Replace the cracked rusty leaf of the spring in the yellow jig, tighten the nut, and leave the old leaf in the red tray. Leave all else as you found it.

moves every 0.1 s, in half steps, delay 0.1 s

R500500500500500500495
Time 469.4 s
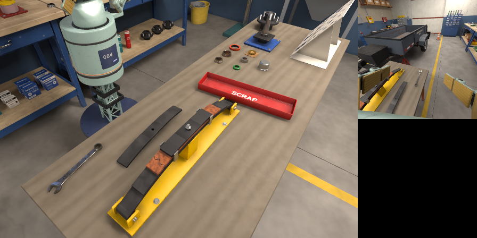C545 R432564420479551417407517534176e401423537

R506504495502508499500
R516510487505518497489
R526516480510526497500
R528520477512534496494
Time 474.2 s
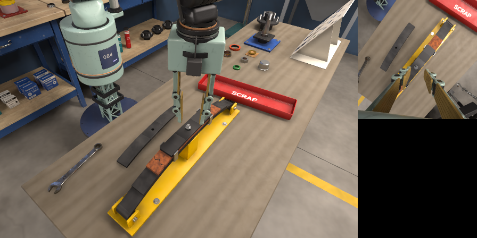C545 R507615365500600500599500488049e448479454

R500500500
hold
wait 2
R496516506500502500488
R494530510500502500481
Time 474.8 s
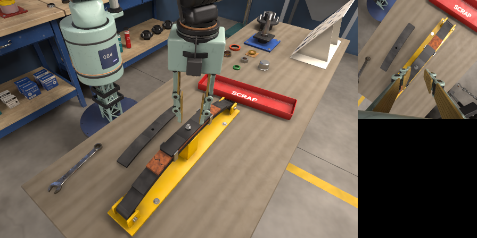C545 R507614365500600500599500488049e448479454

R493538508500502500500
R495538507500502500485
R499534503
R500528500
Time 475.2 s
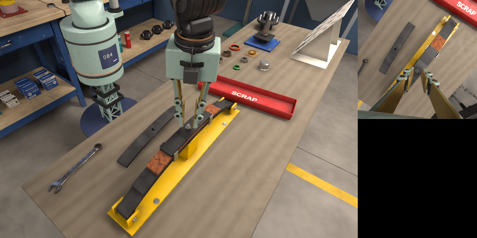C545 R505622366500600500599500486028e448480453

R500516500
hold
hold
R500500500500500500472
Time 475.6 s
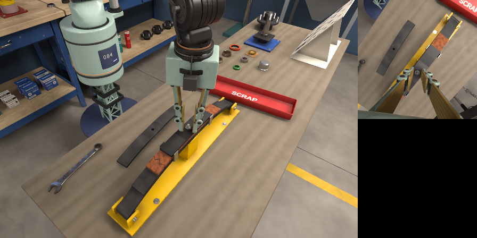C545 R505626367500600500599500486028e449482452

hold
hold
hold
hold
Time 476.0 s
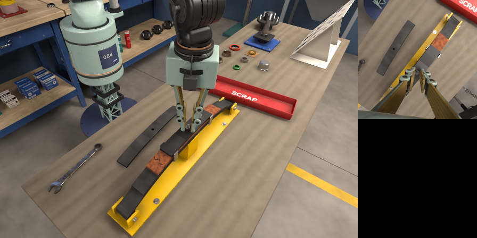C545 R505626367500600500599500486016e449482452

hold
hold
hold
R500500500500466500500
R500500500500432500500
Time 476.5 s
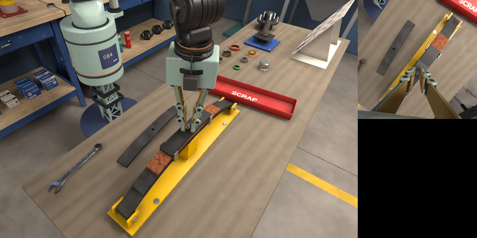C545 R505626367500600500599500489016e449482452

R500500500500422500500
R500500500500422500500
R500500500500422500500
R500500500500422500500
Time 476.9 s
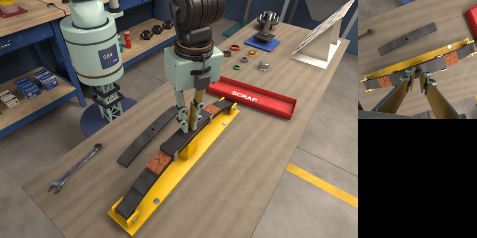C545 R505626367500600500591500541016e449482452

R500500500500422500500
R500500500500422500500
R500500500500422500500
R500500500500422500500
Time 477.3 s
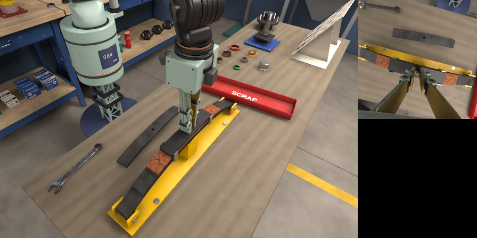C545 R505626367500600500545500589016e449482452

R500500500500422500500
R500500500500422500500
R500500500500422500500
R500500500500424500500
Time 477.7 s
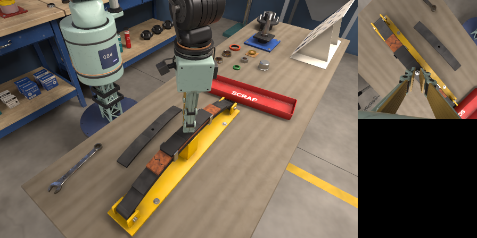C545 R505626366500600500486500599016e449482452

R500500500500422500500
R500500500500422500500
R501500502500422500500
R501500502500422500500
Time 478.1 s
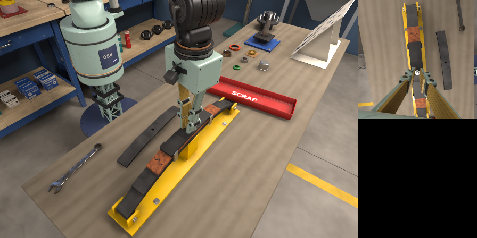C545 R505626366500600500432500574016e449482452

R501500502500422500500
R500500500500422500500
R500500500500422500500
R500500500500422500500
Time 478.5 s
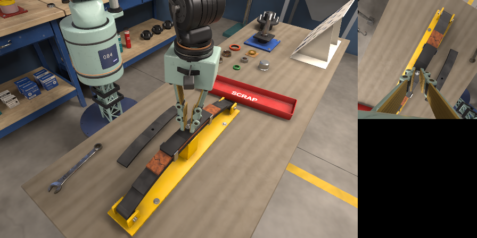C545 R505626366500600500402500522016e449482452

R501500502500422500500
R501500502500424500510
R499500503500446500500
R498500501500478500500
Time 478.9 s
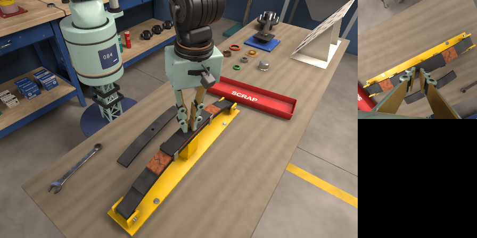C545 R505626366500600500406500465016e449482452

hold
hold
hold
R500500500500536500500
R500500500500570500500
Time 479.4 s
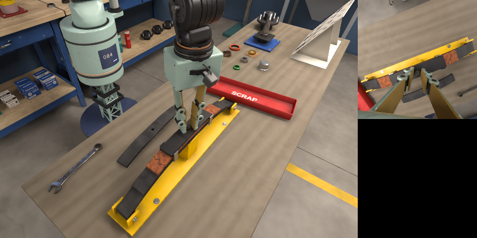C545 R505626367500600500408500461026e449482452

R500500500500580500500
R500500500500580500500
R500500500500580500500
R500500500500580500500
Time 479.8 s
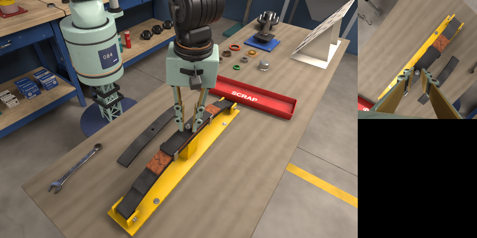C545 R505626367500600500401500517026e449482452

R500500500500580500500
R500500500500578500500
R500500500500578500500
R500500500500580500500
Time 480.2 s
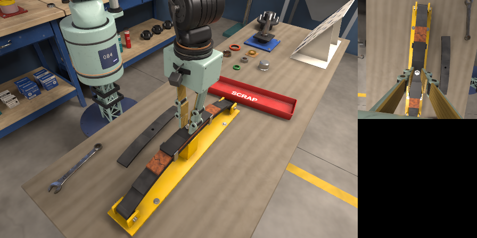C545 R505626366500600500429500571026e449482452

R500500500500580500500
R500500500500580500500
R500500500500580500500
R500500500500580500500
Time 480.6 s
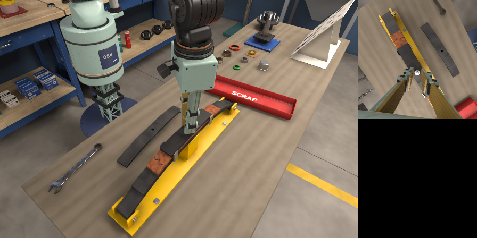C545 R505626366500600500484500599026e449482452

R500500500500580500500
R500500500500580500500
R500500500500580500500
R500500500500578500500
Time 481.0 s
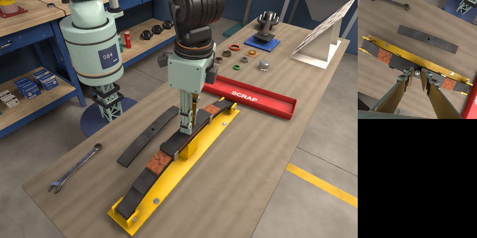C545 R505626366500600500544500590026e449482452

R500500500500578500500
R500500500500580500500
R500500500500580500500
R500500500500580500500
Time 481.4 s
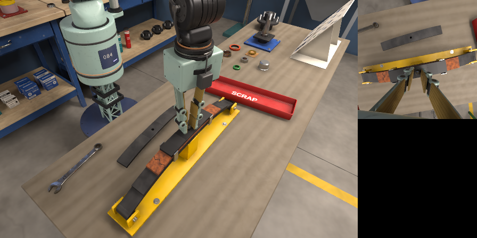C545 R505626367500600500588500547026e449482452

R500500500500580500500
R500500500500580500500
R500500500500580500500
R500500500500578500500
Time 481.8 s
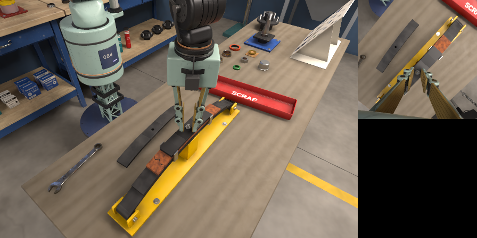C545 R505626367499600500599501487026e449482452

R500500500499580498500
R500500500499580498500
R500500500500578500500
R502500499500580500500
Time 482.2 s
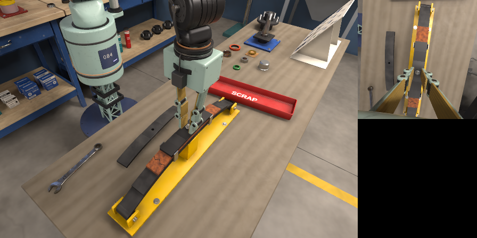C545 R505626367500600500573500432026e449482452

R500500500500580500500
R500498500500580500500
R500500500500578500500
R501500502500568500500
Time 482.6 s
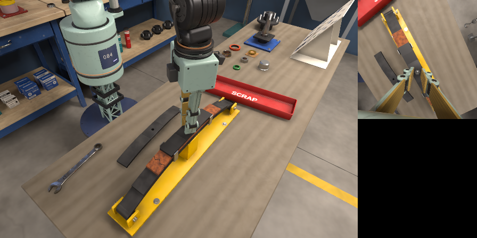C545 R505626366500600500520500402026e449482452

R500500500500538500500
R500500500500512500500
hold
R500500500500498500474
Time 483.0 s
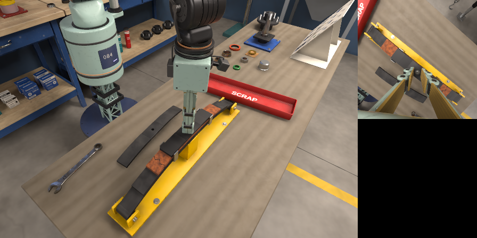C545 R505626367500600500487500401026e449482452

hold
hold
hold
hold
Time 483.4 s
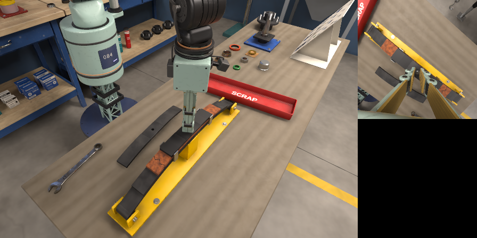C545 R505626366500600500488500401016e449482452

hold
hold
hold
R500500500500466500500
R500500500500432500500
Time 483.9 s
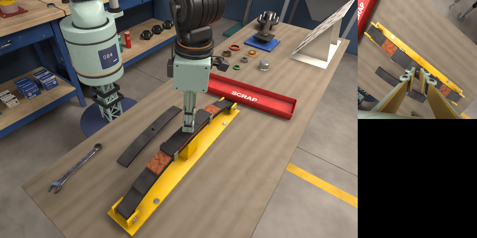C545 R505626366500600500492500400016e449482452

R500500500500422500500
R500500500500422500500
R500500500500422500500
R500500500500420500500
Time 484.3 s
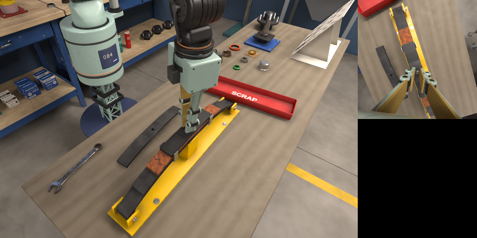C545 R505626366500600500550500413016e449482452

R500500500500420500500
R500500500500422500500
R500500500500422500500
R500500500500422500500
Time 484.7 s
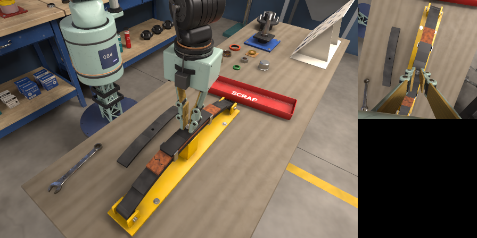C545 R505626366500600500591500458016e449482452

R500500500500422500500
R500500500500422500500
R500500500500420500500
R500500500500420500500
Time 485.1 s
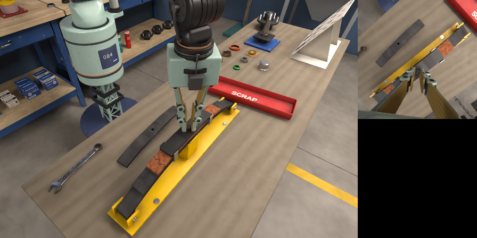C545 R505626366500600500598500517016e449482452

R500500500500422500500
R498500501500422500500
R498500501500420500500
R498500501500422500500
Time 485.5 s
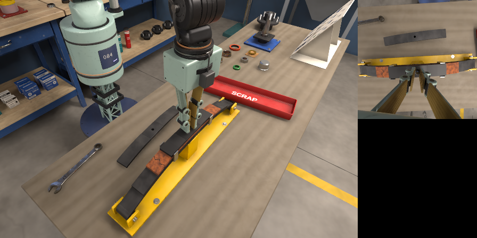C545 R505626366500600500570500571016e449482452

R498500501500422500500
R498500501500420500500
R498500501500420500500
R498500501500422500500
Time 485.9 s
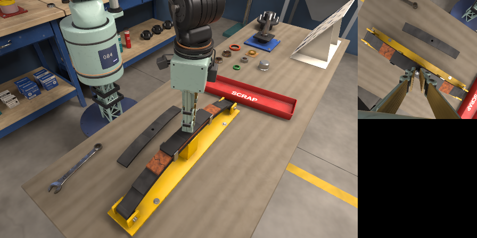C545 R505626366500600500524500597016e449482452

R498500501500422500500
R498500501500420500500
R498500501500422500500
R498500501500422500500
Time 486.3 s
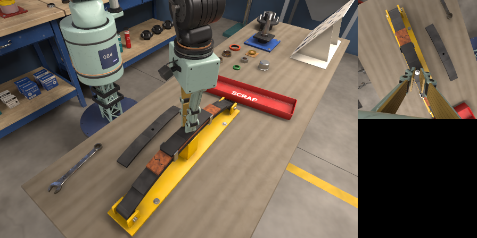C545 R505626366500600500464500593016e449482452

R498500501500420500500
R500500500500420500500
R500500500500422500500
R500500500500422500500
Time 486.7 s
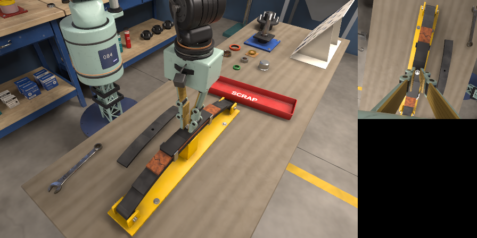C545 R505625367500600500417500555016e449482452

R500500500500420500500
R500500500500420500500
R500500500500422500500
R500500500500432500510
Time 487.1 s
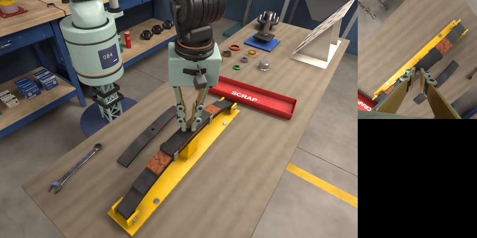C545 R505625367500600500401500489016e449482452

R500500500500462500500
hold
R500500500500500500500
hold
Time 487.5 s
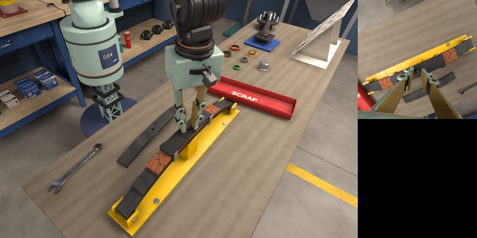C545 R505625367500600500406500465026e449482452

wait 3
R500500500500534500500
R500500500500568500500
R500500500500580500500
R500500500500580500500
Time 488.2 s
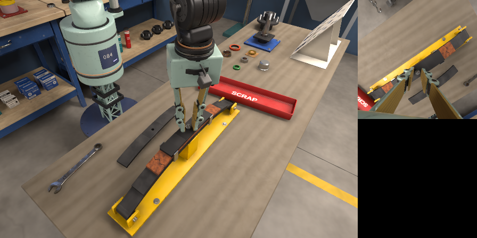C545 R505625367500600500401500483026e449482452

R500500500500580500500
R500500500500580500500
R500500500500580500500
R500500500500580500500
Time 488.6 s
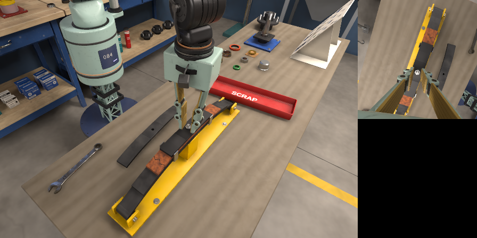C545 R505625367500600500414500551026e449482452

R500500500500580500500
R500500500500580500500
R500500500500580500500
R500500500500580500500
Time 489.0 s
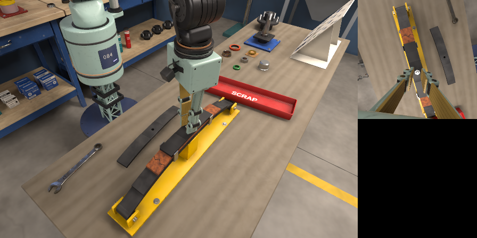C545 R505625367500600500452500588026e449482452

R500500500500578500500
R500500500500580500500
R500500500500580500500
R500500500501578502500
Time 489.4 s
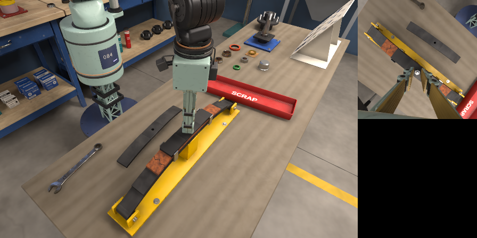C545 R505625367500600500520500598026e449482452

R500500500501580502500
R500500500500580500500
R500500500500580500500
R500500500500580500500
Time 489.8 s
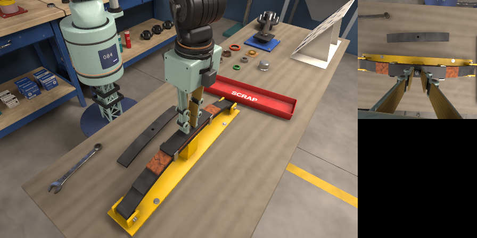C545 R505625367500600500573500568026e449482452

R500502500500580500500
R500500500500580500500
R500500500500578500500
R500500500500578500500
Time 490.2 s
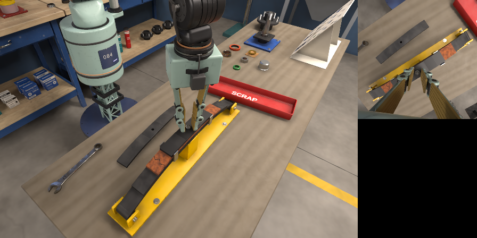C545 R505625367500600500599500513026e449482452

R500500500500580500500
R500500500500580500500
R500500500500580500500
R500498500500580500500
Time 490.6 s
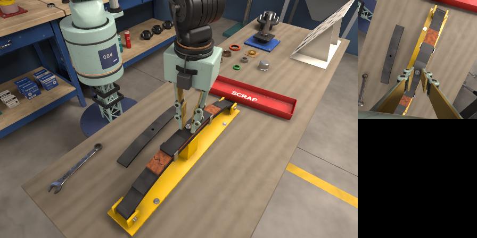C545 R505626367500600500588500453026e449482452

R500500500500580500500
R500500500500580500500
R500500500500578500500
R500500500500578500500
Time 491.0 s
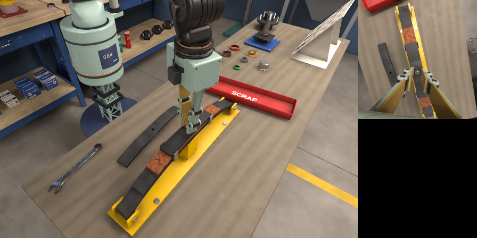C545 R505625367500600500551500414026e449482452

R500500500500580500500
R500500500500570500500
R500500500500538500500
hold
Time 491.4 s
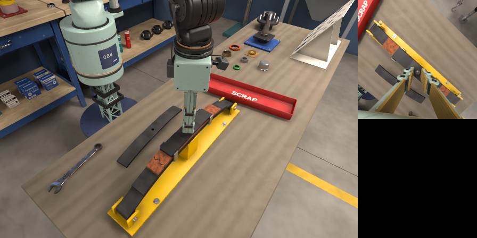C545 R505625367500600500487500401026e449482452

R500500500500500500500
R500500500500500500474
hold
hold
